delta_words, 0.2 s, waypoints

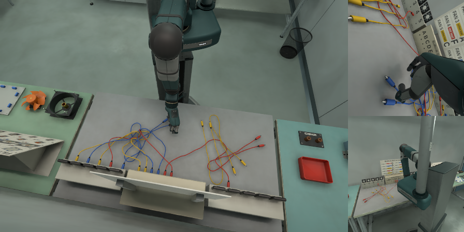R -32 909 385, -29 95 -9, 29 0 -96, 28, tips 16 16 108, 17 75 108, 7 44 74. Base. Camera 943, -1 90 44, 100 1 0

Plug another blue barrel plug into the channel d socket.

R left 9 down 2 away 16 tipaway 0 close 10t500506499i500494500m500500499 B500500500
